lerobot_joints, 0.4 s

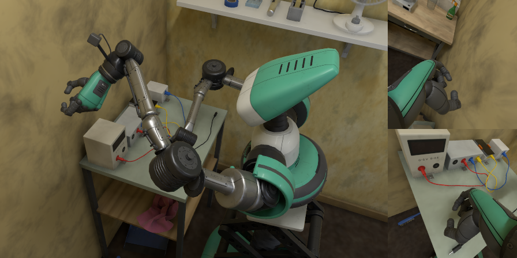R joints 102 17 -100 114 -118 97 -26, 440 38 871, 11 31 -94, 64 -75 -18, 11, tips 18 29 107, 18 65 108, 6 44 74, -10 40 66, -22 40 59. L joints 142 34 -99 79 -114 106 -11, 626 260 1293, 88 7 -46, 27 -88 39, 14, tips 17 -27 107, 17 -67 108, 6 -44 74, -10 -40 66, -22 -39 60. Torso joints 201. Base. Camera 69 861 1901, 21 -70 -68, -94 -34 6
{"right_j1.pos": 102.4, "right_j2.pos": 17.0, "right_j3.pos": -99.6, "right_j4.pos": 113.5, "right_j5.pos": -118.1, "right_j6.pos": 96.7, "right_j7.pos": -26.4, "right_grip.pos": 11, "right_thumb_x.pos": 17.7, "right_thumb_y.pos": 28.9, "right_thumb_z.pos": 106.8, "right_index_x.pos": 17.8, "right_index_y.pos": 65.3, "right_index_z.pos": 108.2, "right_middle_x.pos": 6.0, "right_middle_y.pos": 43.6, "right_middle_z.pos": 74.3, "right_ring_x.pos": -9.6, "right_ring_y.pos": 40.2, "right_ring_z.pos": 65.6, "right_little_x.pos": -21.7, "right_little_y.pos": 39.5, "right_little_z.pos": 59.2, "left_j1.pos": 142.0, "left_j2.pos": 33.6, "left_j3.pos": -99.2, "left_j4.pos": 79.4, "left_j5.pos": -113.8, "left_j6.pos": 106.4, "left_j7.pos": -10.8, "left_grip.pos": 14, "left_thumb_x.pos": 17.4, "left_thumb_y.pos": -26.8, "left_thumb_z.pos": 106.5, "left_index_x.pos": 17.2, "left_index_y.pos": -67.4, "left_index_z.pos": 107.6, "left_middle_x.pos": 6.4, "left_middle_y.pos": -43.8, "left_middle_z.pos": 74.2, "left_ring_x.pos": -9.7, "left_ring_y.pos": -40.3, "left_ring_z.pos": 65.6, "left_little_x.pos": -21.7, "left_little_y.pos": -39.5, "left_little_z.pos": 59.6, "t1.pos": 201.5, "forward.pos": 0.0, "left.pos": 0.0, "turn_left.pos": 0.0}

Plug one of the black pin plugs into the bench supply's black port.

{"right_j1.pos": 106.2, "right_j2.pos": 22.4, "right_j3.pos": -104.6, "right_j4.pos": 129.9, "right_j5.pos": -125.3, "right_j6.pos": 90.3, "right_j7.pos": -41.7, "right_grip.pos": 11, "right_thumb_x.pos": 17.7, "right_thumb_y.pos": 28.7, "right_thumb_z.pos": 106.8, "right_index_x.pos": 17.7, "right_index_y.pos": 65.3, "right_index_z.pos": 108.2, "right_middle_x.pos": 5.8, "right_middle_y.pos": 43.6, "right_middle_z.pos": 74.7, "right_ring_x.pos": -9.7, "right_ring_y.pos": 40.3, "right_ring_z.pos": 65.6, "right_little_x.pos": -21.4, "right_little_y.pos": 39.6, "right_little_z.pos": 58.5, "left_j1.pos": 142.0, "left_j2.pos": 33.6, "left_j3.pos": -99.3, "left_j4.pos": 79.4, "left_j5.pos": -113.8, "left_j6.pos": 106.4, "left_j7.pos": -10.8, "left_grip.pos": 15, "left_thumb_x.pos": 16.6, "left_thumb_y.pos": -26.8, "left_thumb_z.pos": 106.3, "left_index_x.pos": 16.9, "left_index_y.pos": -67.5, "left_index_z.pos": 107.5, "left_middle_x.pos": 6.4, "left_middle_y.pos": -43.9, "left_middle_z.pos": 73.8, "left_ring_x.pos": -9.7, "left_ring_y.pos": -40.3, "left_ring_z.pos": 65.7, "left_little_x.pos": -21.1, "left_little_y.pos": -39.2, "left_little_z.pos": 59.2, "t1.pos": 201.5, "forward.pos": 0.1, "left.pos": 0.0, "turn_left.pos": 0.0}
